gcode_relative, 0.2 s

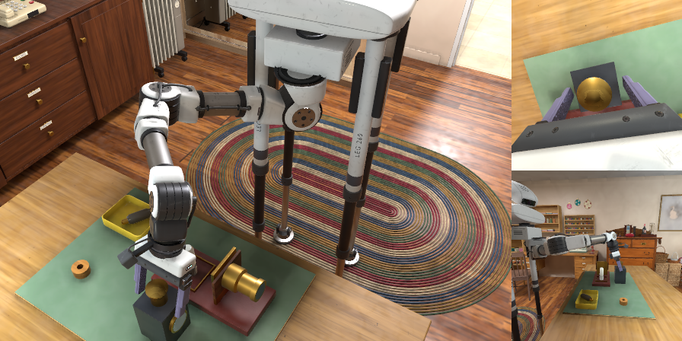R 832 -68 119, 32 -5 -95, -14 -99 1, 90. Base. Camera 1250 322 946, -68 -30 -67, -40 92 0

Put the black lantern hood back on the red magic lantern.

G91 G1 X0.1 Y-0.4 Z-2.4 A0.2 B-0.4 C0.0 S65.3
